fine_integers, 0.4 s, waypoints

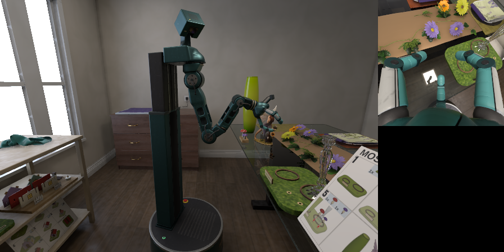R 539 32 227, 76 -20 -62, -46 -84 -29, 68, tips 0 -42 152, 37 21 153, -36 21 153. Base. Camera 415 -1021 458, -34 91 -24, 94 34 -2
53898,3233,22742,-26428,8731,-13458,6786,0,-4218,15222,3682,2126,15252,-3636,2099,15264,0,0,0

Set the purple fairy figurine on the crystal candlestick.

47013,18058,19248,-25696,5171,-16410,6761,0,-4293,15159,3655,2091,15275,-3673,2101,15269,1,-1,1
